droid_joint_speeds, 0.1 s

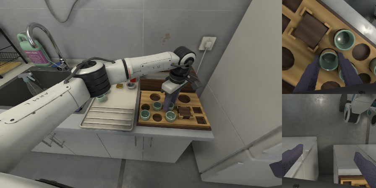R joints 6 109 19 135 121 -93 48, 270 -320 1000, 0 0 -100, 0 100 0, 128. L joints 84 -2 -83 57 -100 93 -66, 531 -37 847, 1 1 -100, -81 58 0, 45. Torso joints 298. Base. Camera 150 19 1272, 70 17 -69, 23 -97 0

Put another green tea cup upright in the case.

[-0.01, 0.01, 0.01, 0.00, 0.00, 0.01, 0.00, 0.00, -0.04, 0.01, -0.02, 0.00, -0.02, -0.04, 0.00, 0.73, 0.000, 0.000, 0.000, 0.00]
